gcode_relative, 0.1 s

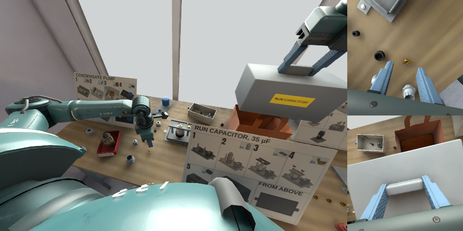R 511 -169 1293, 30 4 -95, 12 -99 0, 59. L 362 248 945, 0 -1 -100, -84 -54 0, 42. Base. Head 21 44. Camera 106 29 1418, 67 26 -69, 36 -93 0

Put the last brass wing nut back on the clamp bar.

T1 G91 G1 X0.0 Y0.0 Z0.0 A0.0 B0.0 C0.0 S49.6
T2 G91 G1 X-5.1 Y3.3 Z-13.5 A0.1 B-0.2 C5.9 S42.2
